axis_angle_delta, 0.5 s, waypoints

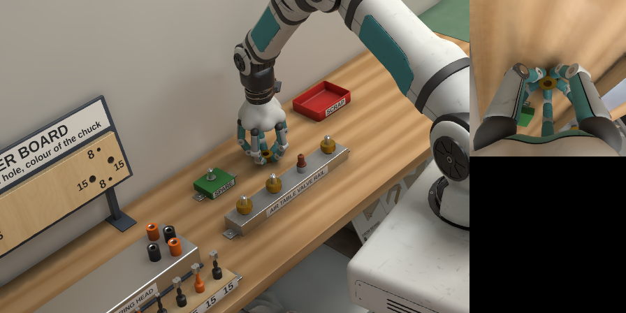R 639 -232 16, 0 0 -100, -77 64 0, 26, tips 0 -18 146, 18 -6 145, 13 17 146, -14 19 147, -20 -8 146. Camera -255 879 1065, 54 -60 -59, -80 -59 -12

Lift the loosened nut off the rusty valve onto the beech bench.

position: 0.0 0.0 0.0; rotation: -0.67 0.73 -0.09 0.1; gripper: 1.1; thumb: 0.0 1.1 -0.6; index: -1.3 0.5 -0.7; middle: -1.7 -1.2 -1.1; ring: 1.4 -1.8 -1.3; little: 1.7 1.1 -1.1
